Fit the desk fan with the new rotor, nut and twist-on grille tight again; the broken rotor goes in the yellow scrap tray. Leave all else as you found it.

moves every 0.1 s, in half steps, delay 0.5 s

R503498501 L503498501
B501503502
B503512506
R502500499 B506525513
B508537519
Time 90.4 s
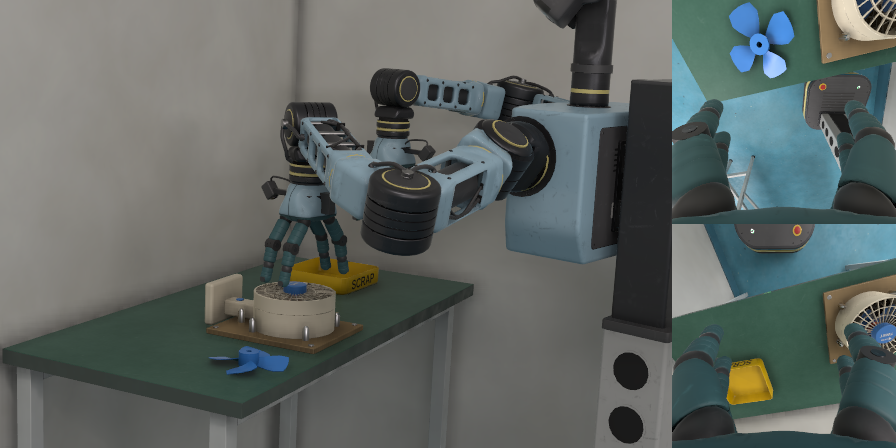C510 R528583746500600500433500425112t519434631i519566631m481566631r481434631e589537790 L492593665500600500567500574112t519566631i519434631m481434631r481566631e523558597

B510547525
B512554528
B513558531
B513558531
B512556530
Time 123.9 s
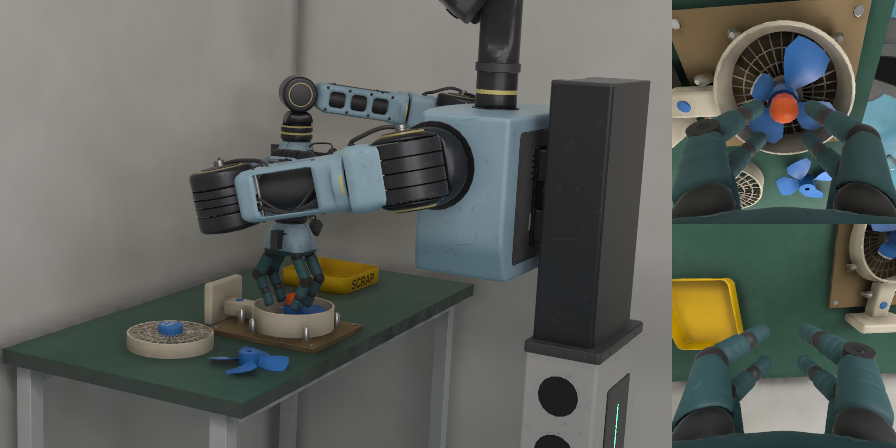C510 R484589771500600500449500414026t519479631i519521631m481521631r481479631e560543776 L484617712500600499578500438037t518527631i519474631m481474631r481526631e465563638

L511500522500662500500
L516498519500664500500e512486525
L519498516500662500500e511484522
L523498510502662499500e507484519
L526500505502662499500
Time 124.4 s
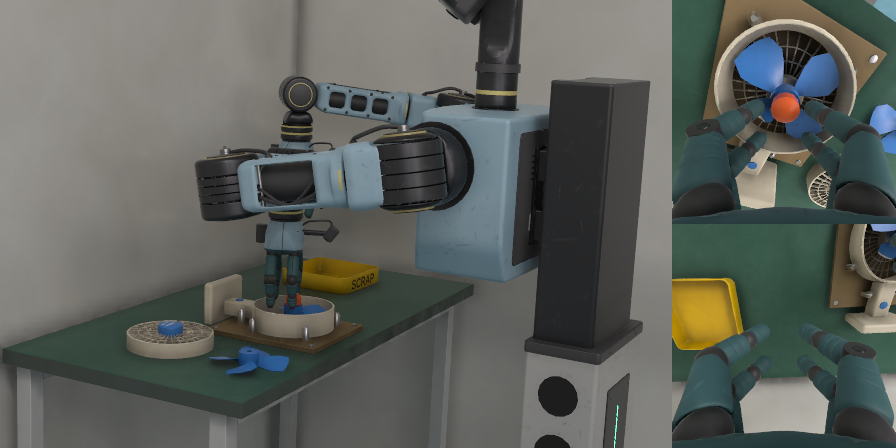C510 R484589771500600500449500414026t519479631i519521631m481521631r481479631e560543776 L483617717500600500472500404037t518527631i519474631m481474631r481526631e466559643

L527498498500662500500
L526498494500660500500
L522498491500642500500
L520498490500616500500
L512498491500576500500
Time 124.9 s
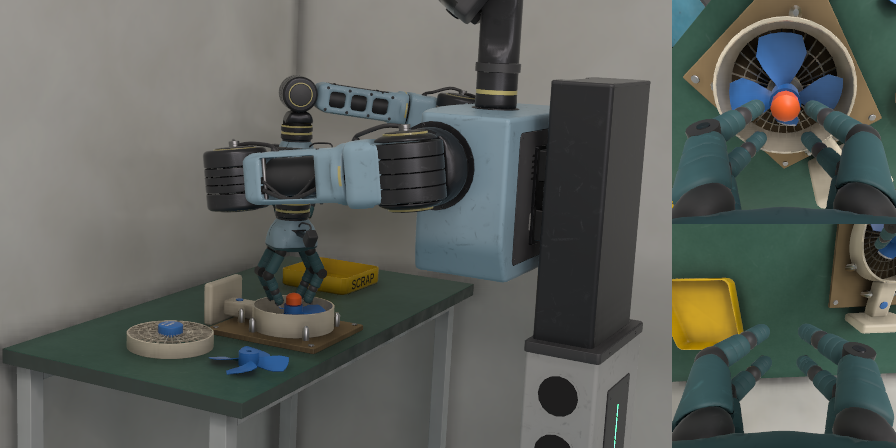C510 R484589771500600500449500414026t519479631i519521631m481521631r481479631e560543776 L486617720500600499405500469037t518527631i519474631m481474631r481526631e467557646

L506500493500542500500
hold
hold
hold
L501498497
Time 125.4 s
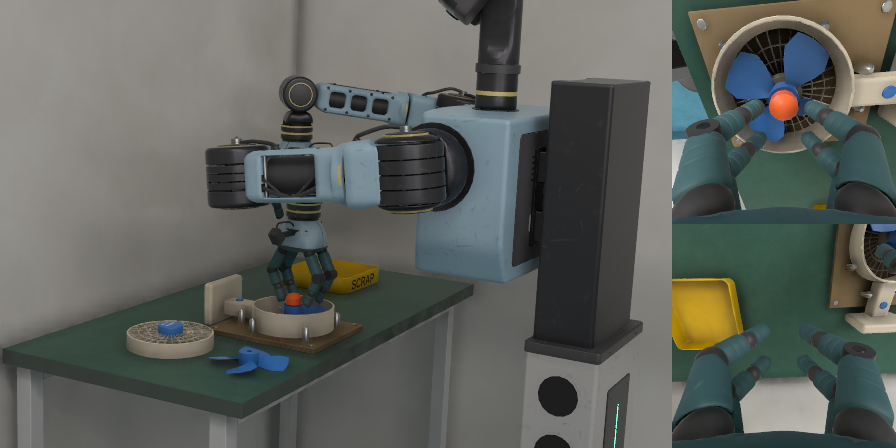C510 R484589771500600500449500414026t519479631i519521631m481521631r481479631e560543776 L490616720500600499420500560037t518527631i519474631m481474631r481526631e468556647

Lt500494500i500505500m500506500r500494500
L500498496t500489500m500510500
L500498494502498499500t500495500i500505500m500505500r500494500
L498498494t500495500i500505500m500505500r500494500
Lt500499500i500505500m500503500r500495500
Lt500497499i500503499m500503499r500497499
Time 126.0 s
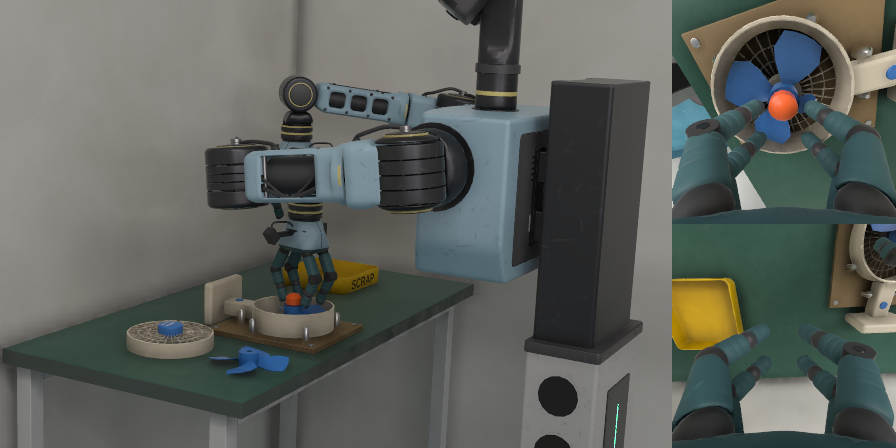C510 R484589771500600500449500414026t519479631i519521631m481521631r481479631e560543776 L490617719500600499428500569035t518526631i519475631m481475631r481525631e468556647

L501498497500496500500t500490496i500515494m500514494r500487494
L497498499500476500500t500483493i500525489m500523489r500477489e501494502
L494498500500448500500t500483493i500527488m500522489r500478489
L488498502500410500500t500482493m500514493r500486493
L482498505500376500500t501484494i500524490m500511495r500489495
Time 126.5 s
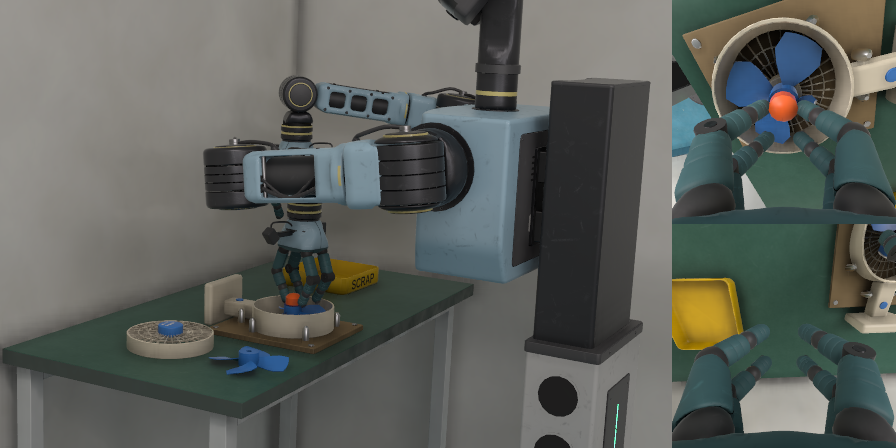C510 R484589771500600500449500414026t519479631i519521631m481521631r481479631e560543776 L490616719500600500427500569023t518519631i519480631m481483631r481517631e467556646

L477498502500354500500t501485494i500522490m500510495r500490495e501504502
L476498499500344500500t500486495i500521491m500508496r500491496
L476496492500340500500t500487495i500519492m500507497r500493497
L478496487500340500500t500488496i500518493m500506498
L480498482500338500500m500505498r500494498
